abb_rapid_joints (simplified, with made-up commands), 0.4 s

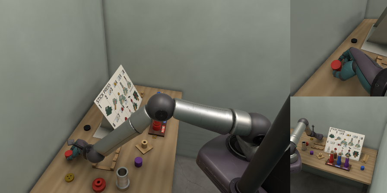R joints -58 78 5 56 84 -36 -3, 519 613 37, 28 63 -72, 91 -41 0, 20, tips 15 21 124, 15 68 126, 6 43 69, -10 41 61, -21 41 55. Torso joints 717. Base. Camera -173 602 834, 70 -41 -58, -48 -88 4
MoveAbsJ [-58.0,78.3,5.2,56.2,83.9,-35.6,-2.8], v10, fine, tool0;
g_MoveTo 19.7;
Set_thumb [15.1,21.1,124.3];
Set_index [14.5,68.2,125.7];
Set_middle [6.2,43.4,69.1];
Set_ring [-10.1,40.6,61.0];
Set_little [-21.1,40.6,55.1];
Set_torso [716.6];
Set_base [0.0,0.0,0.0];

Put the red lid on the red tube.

MoveAbsJ [-57.8,62.3,0.1,82.6,73.2,-33.1,12.6], v300, fine, tool0;
g_MoveTo 4.8;
Set_thumb [16.0,34.5,121.5];
Set_index [16.4,54.2,122.4];
Set_middle [6.2,43.5,65.2];
Set_ring [-10.1,41.6,57.3];
Set_little [-21.2,40.7,52.4];
